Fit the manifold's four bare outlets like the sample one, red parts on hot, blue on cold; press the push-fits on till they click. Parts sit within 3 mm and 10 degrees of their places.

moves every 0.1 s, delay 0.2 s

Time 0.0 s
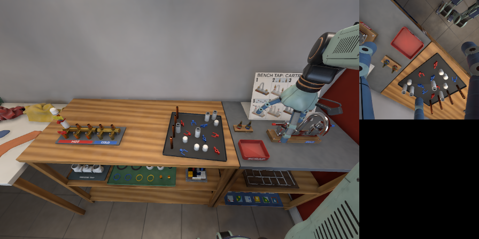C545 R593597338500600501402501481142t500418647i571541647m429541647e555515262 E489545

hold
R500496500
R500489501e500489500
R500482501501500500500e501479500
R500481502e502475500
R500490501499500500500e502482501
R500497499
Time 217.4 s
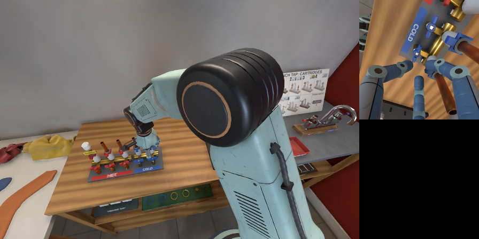C545 R465643336498600506485493599024t500480647i518510646m483510646e517529284 E489545

R502497490499500500500
hold
hold
hold
R508500502t500489500i509505501m491505500
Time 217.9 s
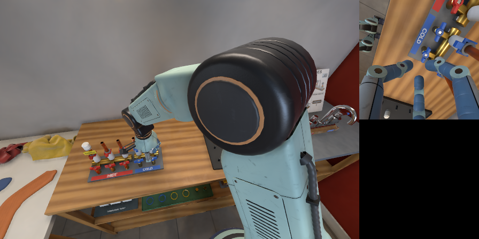C545 R466641332498600506485494599024t500480647i518510646m483510647e519527281 E489545

R518501504t500484500i514508501m486508500
R532501508499499500500
R543502512
R550503514
R552503513499499499500
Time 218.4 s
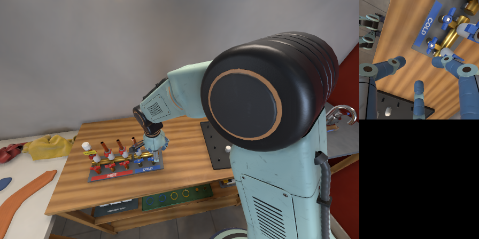C545 R476641335498600505484495599052t500465647i530517647m471517647e522526281 E489545

R552503513
R553504514
R552505514499500499500
R553505514499499499500
R553505514
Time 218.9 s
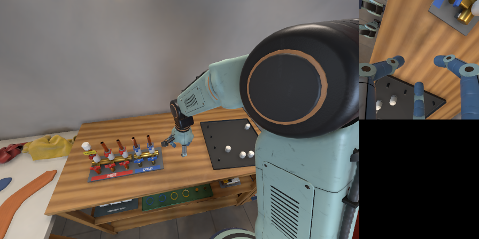C545 R507644343498600503483496598056t500464647i531518647m469518647e535523282 E489545

R553506514
R552508514499499499500
R552509514
R552510514
R553511514500500499500
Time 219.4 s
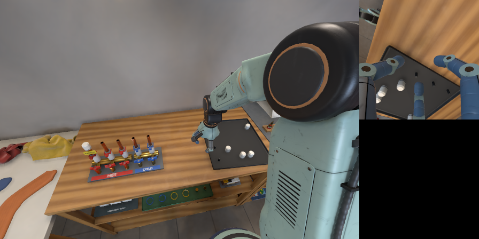C545 R536647350499600502481498598056t500464647i531518647m469518647e545524288 E489545

R551513514499499499500
R549516514
R542520512
R532521509500500499500
R519518505
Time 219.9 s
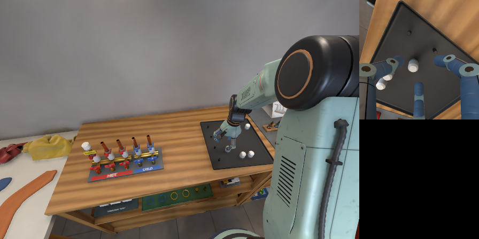C545 R563655358499600500480500598056t500464647i531518647m469518647e555531297 E489545

R508513502
R502507501500500499500
R500503500
hold
R500500500
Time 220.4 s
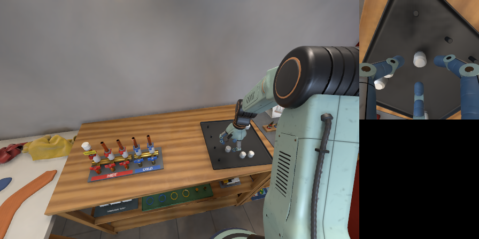C545 R569661359500600500480500598056t500464647i531518647m469518647e558534302 E489545

R500500500t500505500i495497500m505497500
R500506501
R500513502t500505500i495497500m505497500
R500519501t500505500i494497500m505497500
R500522501t500505500i494497500m505497500
R500519500t500505500i494497500m505497500
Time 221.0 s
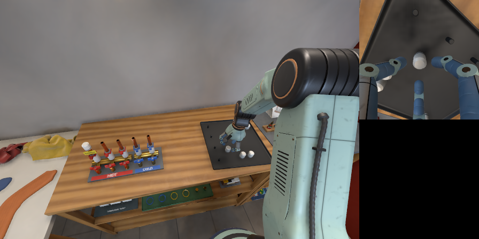C545 R569665360500600500480500598045t500469647i527515647m473515647e559537305 E489545

R500512500t500505500i494497499m505497499
Rt500505500i494496499m505497499
R500501500t500505500i495497500m505497500
Rt500505500i496497500m504498500
Rt500505500i496497500m504498500
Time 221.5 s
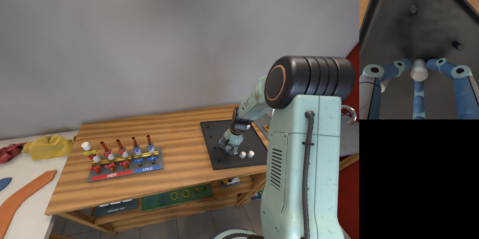C545 R569672360500600500480500598028t500477647i518511647m481511646e559540308 E489545

Rt500501499i498499499m502499499
Rt500514493i481489489m518489490
Rt500527484i467481474m533481475
Rt500535476i460477461m540477462
Rm539477463
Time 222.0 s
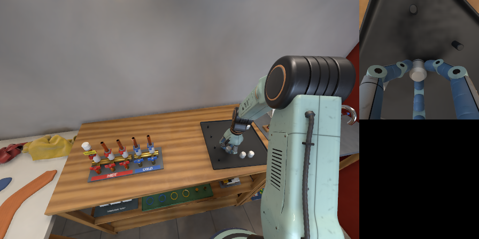C545 R569672360500600500480500598021t500480646i515509646m484509646e559540308 E489545

Ri462477463m538477464
R499499500500499500500
R498493500
R494485499500498500500
R480476495500495500500
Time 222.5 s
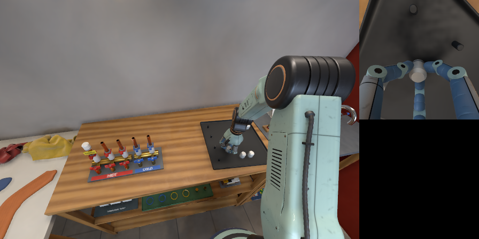C545 R568672360500600500479500598019t500482645i514509645m486510645e559540308 E489545

R466471491500492500500
R458471490500490500500
R454474490500490500500m537475465
R452476490500491500500
R451477489499490500500
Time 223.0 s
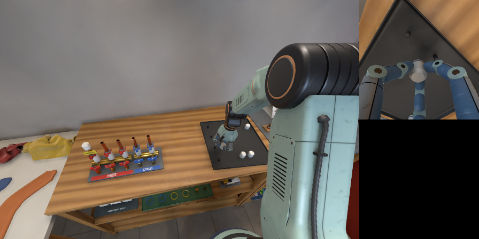C545 R553658356500600501467500594019t500482645i514509645m486510645e550530297 E489545

R450479489499490500500
R450480489499490501500
R450481490500490501500
R450481491500491501500
R449482490499491501500
